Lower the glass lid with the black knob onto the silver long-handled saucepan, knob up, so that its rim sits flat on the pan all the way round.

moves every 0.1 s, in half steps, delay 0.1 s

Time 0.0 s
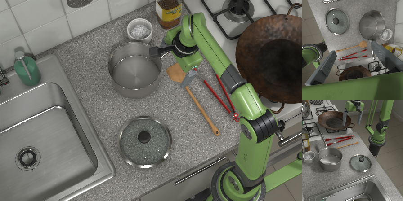C567 R513816405482598504450487586104

hold
R496510494498500504500
R490526486494500508500
R481548472488500516500
R471570459481500524500
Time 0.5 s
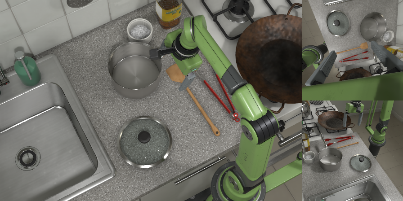C567 R512820403479598502451488586104

R463586451477500529500
R461592449475500531500
R461592447475502531500
R463592449475502531500
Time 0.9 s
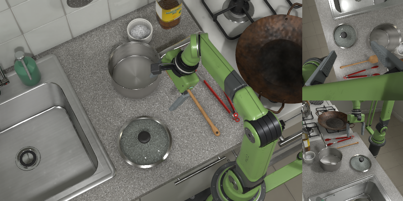C567 R505837393460591487453492588104

R463590451475500531500
R465590453475500533500
R467586457477500531500
R471578465479502528500
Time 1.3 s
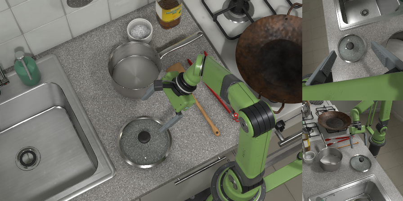C567 R498855383441576473455497589104

R475562473483502522500
R482544482488500516500
R490524490494500510500
R496510498
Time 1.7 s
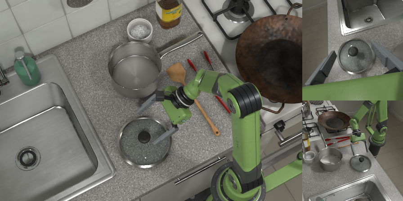C567 R493867378431564466455500589104

hold
hold
hold
R494514492500500500469
R486530486
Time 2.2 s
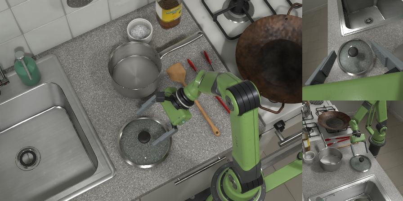C567 R493867378431563466456500590104

R482552482
R482564484
R488558488500498500500
R496542496
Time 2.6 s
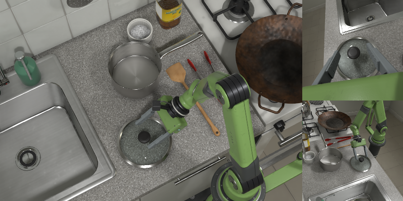C567 R490878375431563465455500590073

R500522500
hold
hold
R500498500500500500460
R500498500500500500460
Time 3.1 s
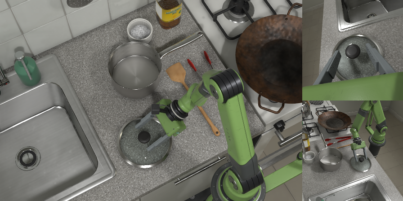C567 R490882375431563465455500589073

R500500500500500500460
R500500500500500500460
R500500500500500500460
R500500500500500500460
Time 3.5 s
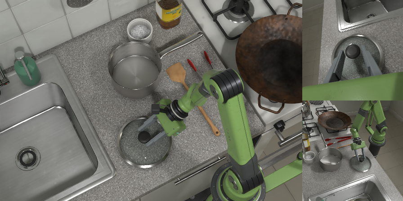C567 R490882375431563465455500589041

R500500500500500500490
R500500500500500500490
R500500500500500500490
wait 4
R500480500
R500456502500502500500
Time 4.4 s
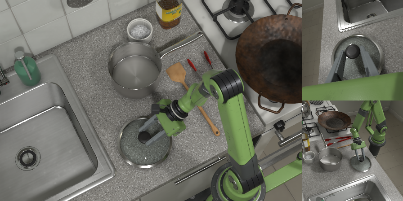C567 R490882374431563465455500589040

R498422510500508500500
R498400520500514500500
R497390540500522502500
R495394562500528502500
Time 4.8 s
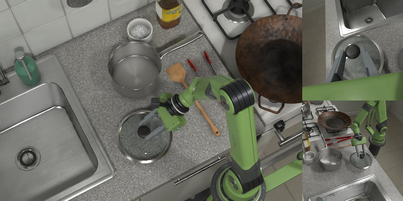C567 R489869376430564468459500591040

R492412586498534502500
R492430602500536500500
R491446616500540502500
R493458624500542502500
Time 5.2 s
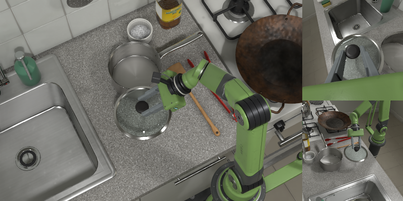C567 R488851392425564484479500598040

R493474628500542502500
R493484628500540500500
R491496622500540500500
R494504608500536500500
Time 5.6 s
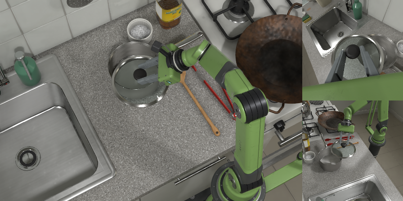C567 R487844416423563505507500600040

R496510580502526500500
R499510554502518500500
R499508526
hold
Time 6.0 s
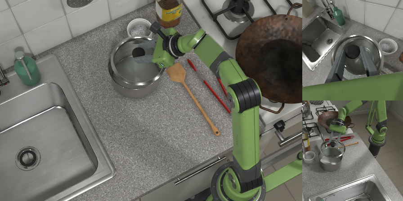C567 R486846433425564520526500597040

hold
hold
R494512500
R486526504
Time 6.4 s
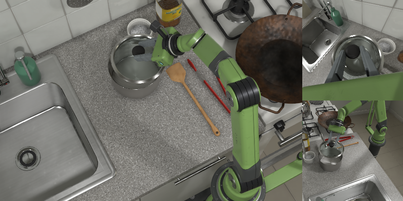C567 R486846435426563521527500596040

R482546504
R484554504
R488548502
R494536502
